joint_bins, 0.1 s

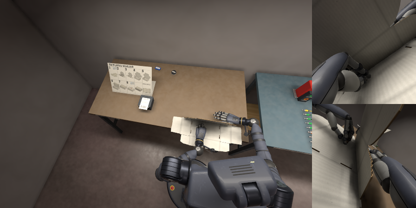R joints 26 24 -23 68 95 -71 -84, 539 -124 836, 7 46 -88, 14 87 47, 28, tips 53 106 74, 27 143 97, 4 153 102, -18 145 98, -39 121 88. L joints -9 14 -46 107 -69 -46 77, 450 33 850, 66 -4 -75, -74 5 -67, 0, tips 13 -51 121, 23 -53 126, 4 -56 126, -13 -51 122, -28 -53 109. Torso joints 760. Base. Camera 44 220 2022, 42 19 -89, 23 -97 -10

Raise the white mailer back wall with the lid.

127 128 128 129 128 128 129 79 128 128 128 128 128 128 128 128 128 128 128 128 128 128 128 128 128 128 128 128 128 128 0 127 130 129 128 128 128 128 127 128 128 131 128 128 131 128 128 128 128 128
